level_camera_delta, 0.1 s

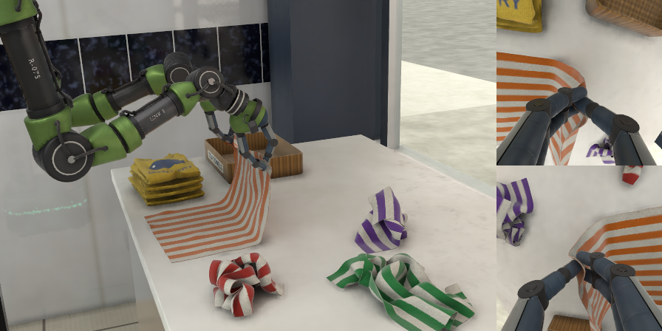R 11 448 1428, 25 97 8, -94 26 -21, 0, tips 0 -5 146, 12 5 148, -12 4 147. L -77 449 1676, 25 97 8, 88 -26 41, 0, tips 0 2 144, 12 1 146, -12 -3 148. Base. Camera 644, -2 30 95, 100 5 0

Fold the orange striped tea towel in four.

R473506487500500502500t500525485i500476488m500481490 L471506487500500502500t500479486i500517490m500522488 B500500500
